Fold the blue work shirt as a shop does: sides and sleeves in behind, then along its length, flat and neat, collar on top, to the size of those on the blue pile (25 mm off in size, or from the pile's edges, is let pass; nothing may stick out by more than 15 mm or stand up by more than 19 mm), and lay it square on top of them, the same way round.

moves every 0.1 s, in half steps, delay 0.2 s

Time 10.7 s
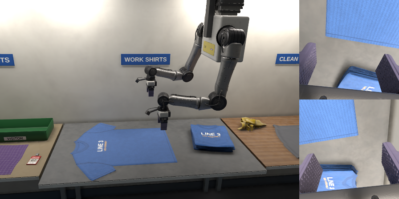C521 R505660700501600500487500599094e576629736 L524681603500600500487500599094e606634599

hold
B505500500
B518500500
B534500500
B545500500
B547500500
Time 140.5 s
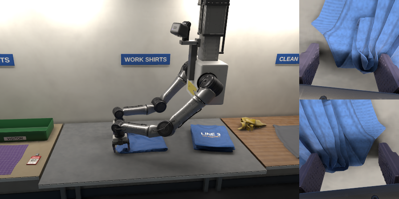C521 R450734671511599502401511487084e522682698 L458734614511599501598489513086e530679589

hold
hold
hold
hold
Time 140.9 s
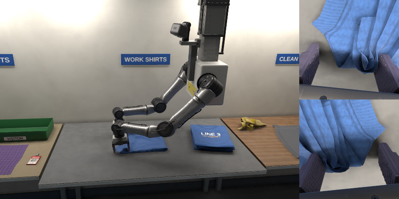C521 R450734671511599502401511487084e522682698 L457734614511599501599489513086e530679589

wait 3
R500506498 L500506500
R500510498500500502500 L502512500
R500512500 L502512500
R500510500 L502510500
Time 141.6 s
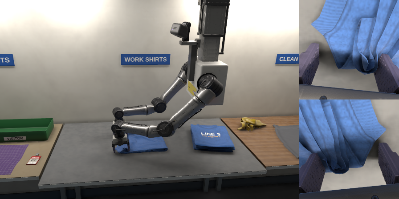C521 R450735671511599502401511487084e522682698 L457735614511599501599489513086e530679590

R500506500
R502504500500500500494 L500502500500500500492
R506504501 L504502501
R508504501500500498485 L508502499500500500483
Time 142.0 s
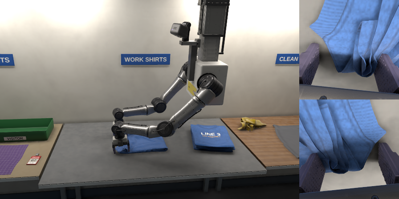C521 R450736671510599502401510487084e522682698 L458736614511599501599489513086e530679590

R512504502 L512502500500500498500
R514504502500500498478 L514502500501500496477
R512504502501500496500 L512502502501500496500
R510502502501500496490 L510502502501500496490
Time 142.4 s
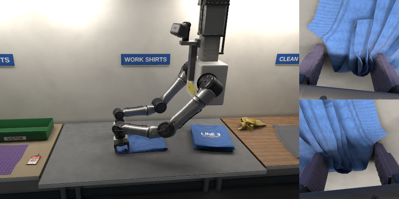C521 R452736671512599502402512487064e523683698 L460736615512599502598488513065e531680589

R510502502501500496490 L510502502501500494490
R512504502501500494490 L512502502501500494490
R512504502501500494500 L512502502501500494492
R512504502499500492490 L512502502501500492490
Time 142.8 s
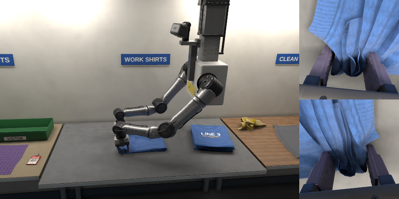C521 R454736671515599502402516487046e523684698 L461736615516599502598484513046e532680589

R514504502500500490500 L512502502502500490500
R512504502502500490490 L510502502500500490491
R512504502502500488500 L510502500500500488500
R512504502502500486493 L510502500502500486494
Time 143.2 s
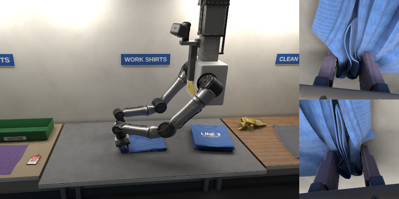C521 R456736672522597503403523487028e523683698 L464736615522597503597477513027e531680590

R510504502502500486500 L510502502503500484500
R512506502503500484494 L510502502501500482494
R512506502504500480500 L510502502502500480500
R512504502502500478493 L510502500504500480495
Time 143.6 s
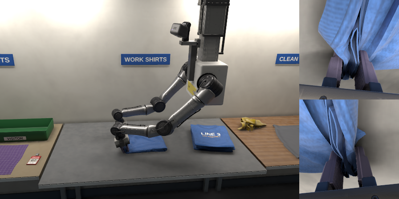C521 R458736672532595504406533488019e519680697 L465736615533594504593466512017e528676593

R512504502501500482500 L510502500503500484500
R512506502502500488493 L510502502500500488493
R510504500501500494493 L508502499499500494493
R508506501500500498494 L506502499500500498495
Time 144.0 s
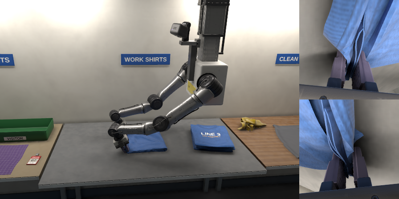C521 R459735672543590505411543488012e515675695 L466736616543590506589456512011e524673596

R508506501500500500495 L508504499500500500495
R506506501502500500495
hold
R506504501 L504504499
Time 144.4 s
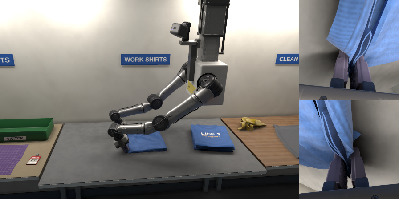C521 R459735672544590506411544488010e514674695 L467735616545589506589455512009e523672596

hold
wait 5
R506504503 L504502501
R506498503e500492500 L504498501e500492502
R506490503e500482500 L504490499e500484502
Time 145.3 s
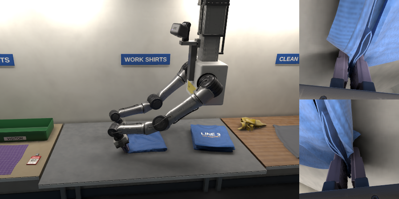C521 R459735672544590506411544488010e514674695 L467735616545589506589455512009e523672596

R504482503e498474500 L502480498e500474500
R502474502e500468500 L500470500e500468500
R500462500e498460500 L500460500e498460500
R498454500e500456500 L498454500e500456500
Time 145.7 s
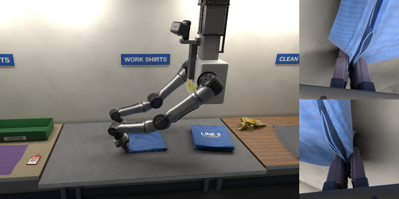C521 R460732672544589506411545488009e514671695 L467733616545589506588455512009e523669596

R500448500e500458500 L500450500e500458498
R500446500e502460500 L500446500e503460496
R500452500e500458500 L500452500e500458498
R500458500e498456500 L500458498e498456500
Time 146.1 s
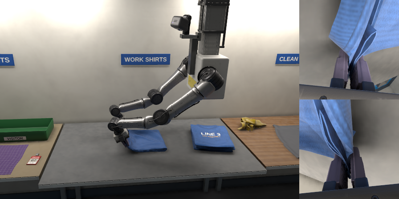C521 R460722672544590506411544488009e515661695 L467722616545589506589455512009e524658596

R500456500e498456500 L500456500e500456500
R500454500e500456500 L500454500e500456500
R500458500e498454500 L500458500e500456502
R500458500e498454500 L500460498e498454502
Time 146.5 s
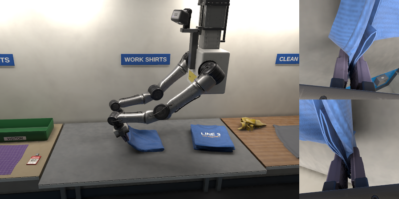C521 R460712672544590506411545488009e515652695 L467712616544589506589455512009e524649595

R500456502e498454500 L500456500e500456500
R500454502e500456500 L500454500e500456498
R500456500e498454500 L500456500e500456500
R500456500e498454500 L500456500e500456500
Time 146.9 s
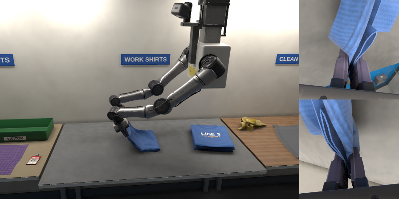C521 R460704672544590506411545488009e515645695 L467704616545589506589455512009e524642596

R500456500e498454500 L500456500e498456502
R500454500e498454500 L500456500e498454500
R500454500e498454500 L500454500e500454500
R500456500e498454500 L500456500e500456500
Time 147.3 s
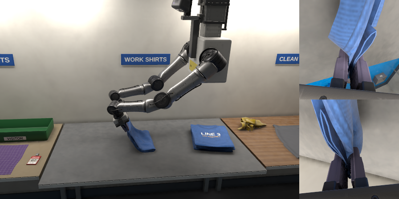C521 R460694672544590506411545488009e515635695 L467694616544589506589455512009e524633595

R500456500e498454500 L500456500e500456500
R500456500e498454500 L500456500e500456500
R500456500e498456500 L500456500e500456500
R500456500e500456500 L500456500e500456500
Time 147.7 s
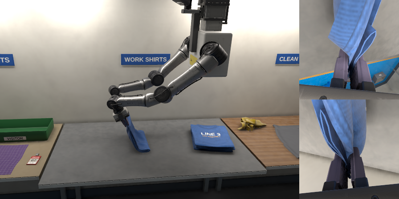C521 R460685672544590506411545488009e515626695 L467685616544589506589455512009e524623595

R500456500e498456498 L500458500e500456500
R500458500e498456498 L500458498e498456502
R500456500e498454500 L500456498e498456502
R500454500e498454500 L500454500e500456500
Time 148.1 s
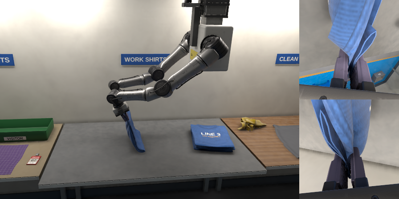C521 R460676672544590506411544488009e515616695 L467675616544589506589455512009e524614595

R500454502e498454500 L500454500e500456500
R500458500e498454500 L500458500e498454502
R500458500e498456500 L500458500e498454502
R500458500e498454500 L500458500e498454502
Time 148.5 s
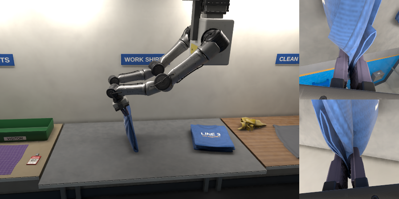C521 R460665672544590506411544488009e515605695 L467665616544589506589455512009e524602596

R500464500e496452497 L500464500e497452504
R500474500e496458497 L500474500e497458506
R500480500500500498500e496472499 L500480500e497474504
Re498488500 L500488500e500490500
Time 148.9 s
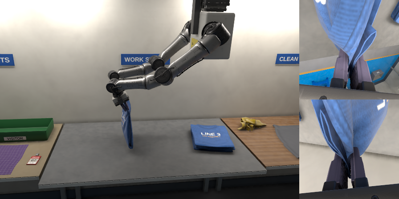C521 R460658672544590506411544488009e515597695 L467658616545589506589455512009e524595596

Le500496500
R500498500
hold
hold
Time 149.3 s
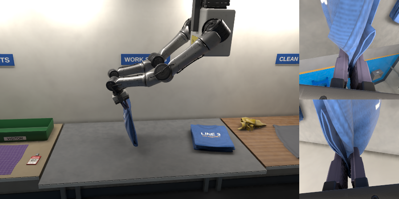C521 R460656672545589506411545488009e514593695 L467655616545589506589455512009e523591596

hold
hold
hold
hold
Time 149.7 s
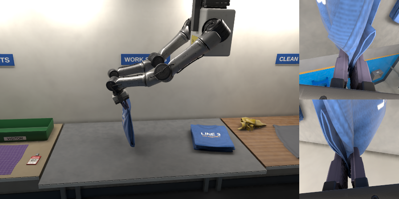C521 R460655672545589506411545488009e514593695 L467655616545589506589455512009e523591596

hold
hold
hold
hold
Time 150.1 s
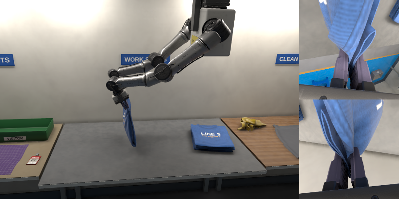C521 R460655672545589506411545488009e514593695 L467655616545589506589455512009e523591596

hold
hold
hold
hold
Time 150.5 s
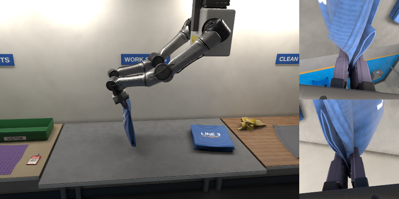C521 R460655672545589506411545488009e514593695 L467655616545589506589455512009e523591596

hold
R504498501500500502500 L502498500500500502500
R506498501499500506500 L506498499499500504500
R514500500498500510500 L513500498498500510500
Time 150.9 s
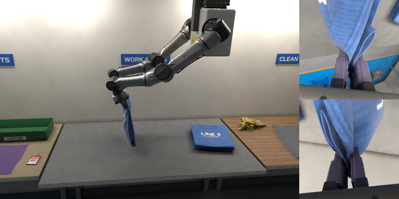C521 R460655672545589506411545488009e514593695 L467655616545589506589455512009e523591596

R518498501498500514500 L516500499498500514500
R524498500497500518500 L522500500497500518500
R526498501496500522500 L528498501498500522500
R533496500495500526500 L535496500497500526500
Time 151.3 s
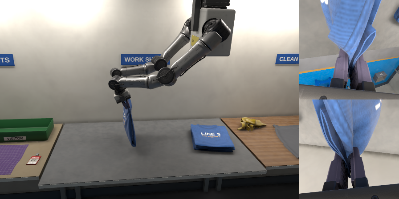C521 R463655672536593505408537488009e524603698 L470655616537593504592463512009e532600591

R538496501495500526500 L538496501497500528500
R542494503496500524500 L540494503497500526500
R542492503496500522500 L542492503496500522500
R542492501498500522500 L542492501496500520500
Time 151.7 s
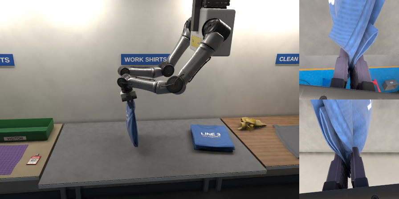C521 R470654673519598502403519487009e539614702 L477654616519598502597481513009e546609583

R545492500498500520500 L544492502496500520500
R544492502496500520500 L544492502498500520500
R544490502496500520500 L544492504498500520500
R544492502496500520500 L544492504498500520500
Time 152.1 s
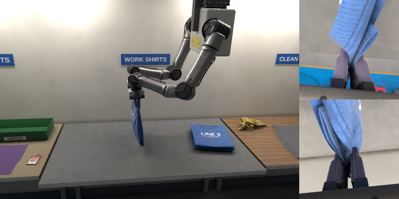C521 R478653673505600501401505487009e550619705 L485652616506600500599494513009e555614579

R544492502496500520500e567518514 L544492502496500520500
R544494502497500516500 L544494502497500516500
R544494502500500512500 L544494502498500512500
R544494504500500512500 L544494502498500512500
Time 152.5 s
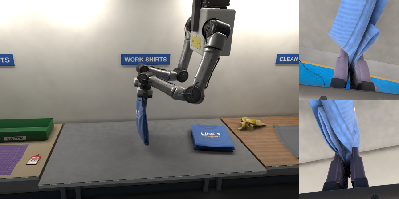C521 R487651674491600498401491487009e563623709 L495651617491600499599509513008e567617574

R546494504498500512500 L544494502498500512500
R546496502498500512500 L544496504500500510500
R542496503498500510500 L540496503500500510500
R536496500498500510500 L538496503498500510500
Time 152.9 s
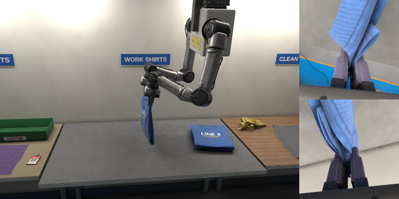C521 R497650674482598497402482487009e575625713 L505649617482598497598518513008e577619570

R532498502499500508500 L534498502499500508500
R526498501499500506500 L526498501499500508500
R520498502499500506500 L520498502499500506500
R514498500 L514498500499500504500
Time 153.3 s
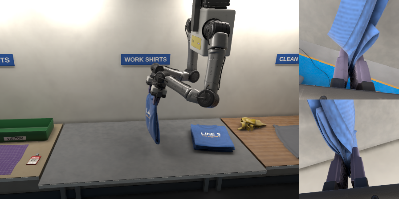C521 R506649675475597496404475487009e586625717 L513649618476597497596525513008e586619566

R510498502499500504500e516498499 L508498499
L504500499500500502500
hold
hold
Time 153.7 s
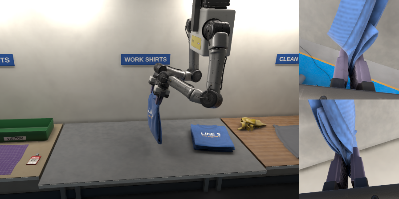C521 R509649675473596496405473488009e590625717 L516648618473596497595527513008e588619566

hold
hold
hold
B498500499
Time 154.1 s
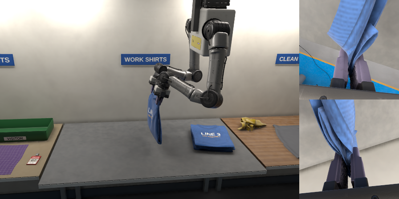C521 R509649675473596496405472488009e590625717 L516649618473596497595527513008e588619566

B488500499
B472500500
B457500500
B452499500
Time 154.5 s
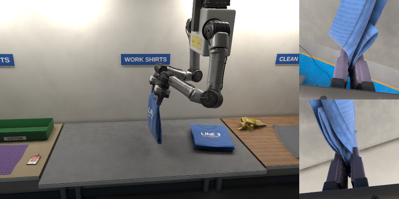C521 R510648675473596496405472488009e591625717 L517648618473596497595527513008e590619566

B457499499
B470500499
B487500500
B499500505
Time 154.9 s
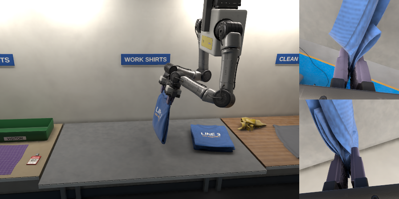C521 R529649678473596496405473488009e610625720 L536649621473596497595527513008e608619568

B503500511
B502500519
B500500527
B500500534
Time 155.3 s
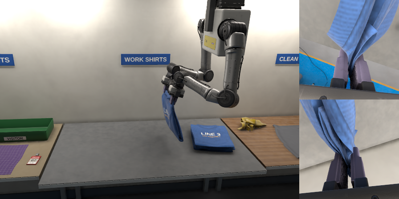C521 R531649676473596495405472486009e611625720 L540648619473596496595527514008e613619568

B500500541
B500500548
B499500555
B499500561
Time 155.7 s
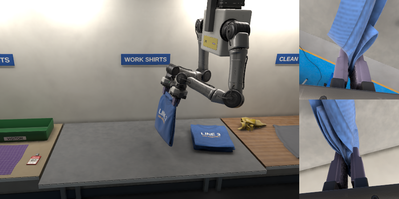C521 R530649666473596493407472476009e604625718 L545649611474596493593527524008e624619568

B500500565
B500500570
B500500575
B500500578
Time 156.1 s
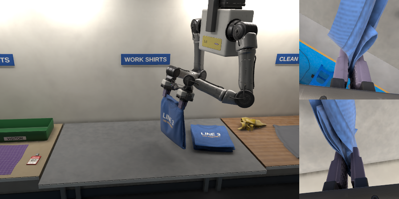C521 R531649652475596489412472462009e597625715 L554649600475596489588527538008e637619569

B500500580
B500500583
B500500586
B500500586
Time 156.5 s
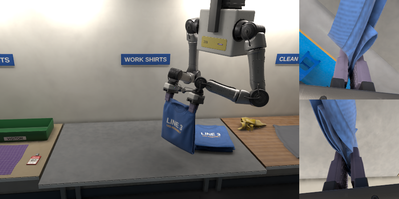C521 R535649632478596483423472443009e585625708 L569648586478596484577527557008e658619575

B500500586
B500500585
B500500584
B500500582
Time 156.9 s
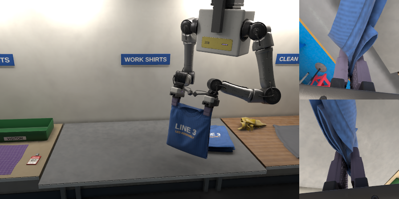C521 R545649611483596478440472425009e574625697 L590649575483596479560527575008e678619587

B500500580
B500500577
B500500573
B500500568
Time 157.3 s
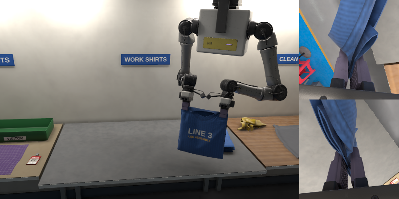C521 R562649592489596474462472412009e565625682 L614649570489596475538527588008e698619607

B500500563
B500500557
B500500551
B500500545
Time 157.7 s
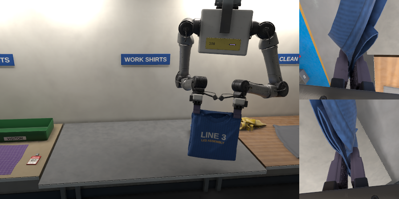C521 R575649583494596473478472406009e563625673 L630649570494596473522527594008e705619619

B500500538
B500500531
B500500523
B500500516
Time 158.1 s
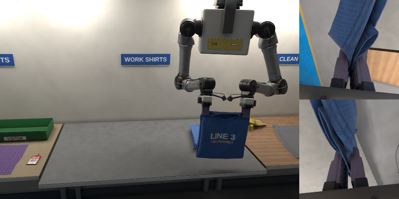C521 R586649577498596472491472404009e562625665 L643649572497596473509527596008e710619631

B500500508
hold
hold
hold
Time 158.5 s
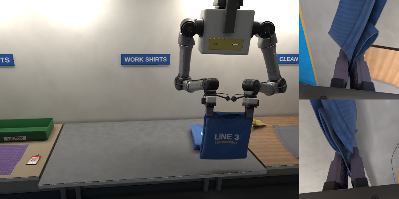C521 R590649575500596472496472404009e562625662 L647649573499596473504527596008e711619635

hold
hold
hold
hold
hold
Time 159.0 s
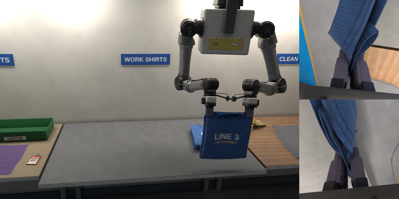C521 R590649575499596472496472404009e562625662 L647649573499596473504527596008e711619635

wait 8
Re487500494
Re453500479
Re423496464
Re414492456
R500500500e417488451
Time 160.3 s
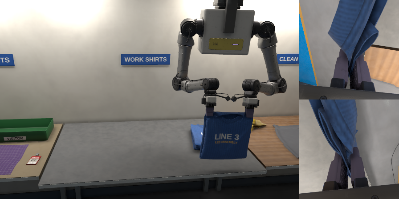C521 R590649575499596472496472404009e553625658 L647649573499596473504527596008e711619635

Re420484447
R500500500e425478444
Re431474445
Re450480459
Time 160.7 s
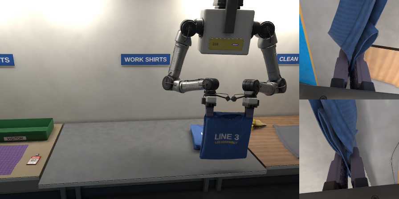C521 R590649575499596472496472404009e536621647 L647649573499596473504527596008e711619635

hold
hold
hold
hold
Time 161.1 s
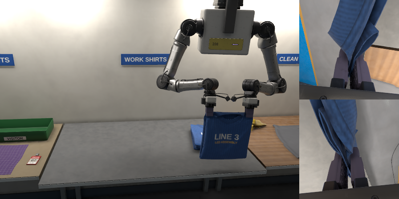C521 R590649575499596472496472404009e530619642 L647649573499596473504527596008e711619635

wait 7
R499500504 L499500504
R500500510502500500500 L500500510
R499500518 L499500518502500500500
R500500524504498499500 L498500522504500501500
